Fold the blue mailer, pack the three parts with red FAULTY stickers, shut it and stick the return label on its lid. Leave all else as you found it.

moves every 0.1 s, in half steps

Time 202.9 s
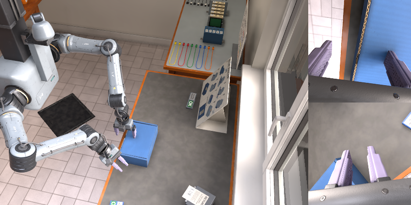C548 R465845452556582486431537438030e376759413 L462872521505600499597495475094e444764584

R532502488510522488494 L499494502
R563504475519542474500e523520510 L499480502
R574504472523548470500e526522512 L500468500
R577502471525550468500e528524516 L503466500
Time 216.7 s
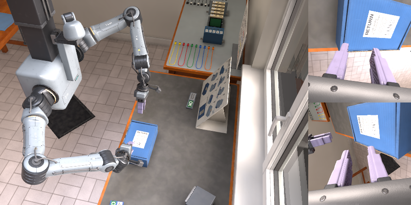C548 R473837478520557580486582445031e388767404 L484843543491593463478462410040e472746634

hold
hold
hold
hold
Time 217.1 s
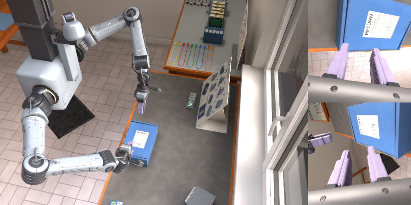C548 R473837478520557580486582445031e388767404 L484844542491593463478462410040e472746634

hold
hold
hold
hold
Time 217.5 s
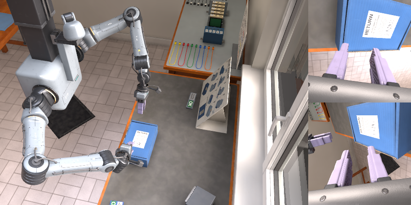C548 R473837478520557580486582444031e388767404 L484844542491593463478462410040e472746634

hold
hold
hold
hold
